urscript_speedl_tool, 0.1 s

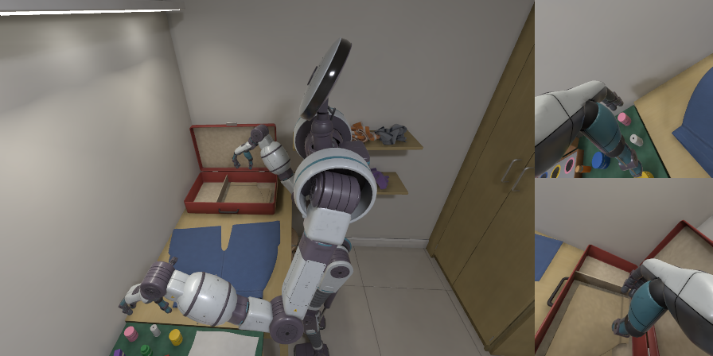R -189 791 1316, 0 100 0, -94 0 35, 63, tips 21 16 153, 30 99 155, 6 100 155. L -491 900 499, 0 100 0, 100 0 -9, 119, tips 21 13 152, 30 -130 154, 6 -130 154. Base. Camera 1056, -3 56 83, 100 6 0

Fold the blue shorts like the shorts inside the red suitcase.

speedl(in_tool([0.064, 0.031, 0.009, -0.01, 0.01, -0.26]), a=5) # right
rq_move(136) # right
set_thumb([0.000, 0.030, 0.000]) # right
set_index([0.000, -0.030, 0.000]) # right
set_middle([0.000, -0.030, 0.000]) # right
speedl(in_tool([0.020, -0.005, 0.000, 0.00, 0.00, 0.18]), a=5) # left
rq_move(6) # left
set_thumb([0.000, -0.040, 0.010]) # left
set_index([0.000, 0.040, 0.010]) # left
set_middle([0.000, 0.030, 0.000]) # left
set_base([0.000, 0.000, 0.00])
